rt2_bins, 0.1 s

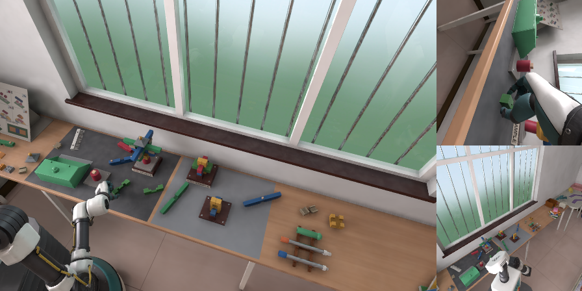R 386 -313 19, 49 -42 -77, 65 76 1, 19, tips 15 23 124, 15 70 126, 6 43 74, -10 40 66, -21 39 60. Base. Camera -316 -753 1228, 64 -5 -77, -4 -100 4

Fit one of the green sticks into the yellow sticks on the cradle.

0 128 128 128 128 128 128 220 128 129 128 128 126 128 128 128 128 128 128 128 128 128 128 128 128 128
